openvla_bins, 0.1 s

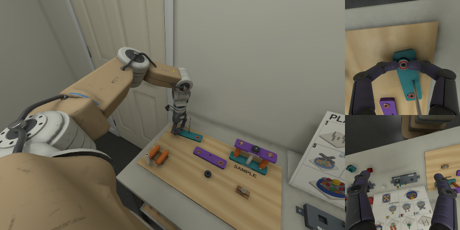R 388 218 111, 0 78 62, -67 -46 58, 126, tips 0 -74 146, 0 74 147. L 34 90 733, 0 78 62, 58 -51 63, 16, tips 0 18 129, 0 -15 130. Base. Head 48 39. Camera 548, 0 -78 -63

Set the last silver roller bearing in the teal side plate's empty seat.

128 128 128 128 128 128 255 128 128 128 128 128 128 128 128 128 128 128 128 3 128 130 129 128 124 130 128 128 128 128 128
